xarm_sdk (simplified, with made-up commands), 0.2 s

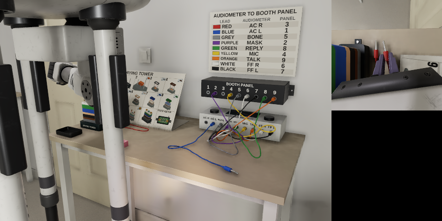R 687 448 39, -10 44 -89, 97 23 0, 12. Base. Camera -361 -603 438, 82 51 -26, 52 -85 -1
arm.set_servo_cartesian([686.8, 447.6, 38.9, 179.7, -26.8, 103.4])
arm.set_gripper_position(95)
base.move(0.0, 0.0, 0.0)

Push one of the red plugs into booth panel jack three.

arm.set_servo_cartesian([690.4, 417.3, 54.4, 179.8, -26.8, 102.8])
arm.set_gripper_position(2)
base.move(0.1, 0.0, 0.0)
